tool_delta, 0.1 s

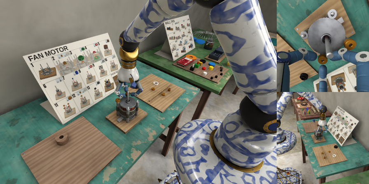R -16 447 546, 0 100 0, -97 0 25, 28, tips 0 -22 133, 19 11 133, -19 11 133. Base. Camera 542, 5 62 79, 100 -8 0

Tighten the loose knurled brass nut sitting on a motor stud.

R500500501500500460499t500500500i501500500m500500500 B500500500
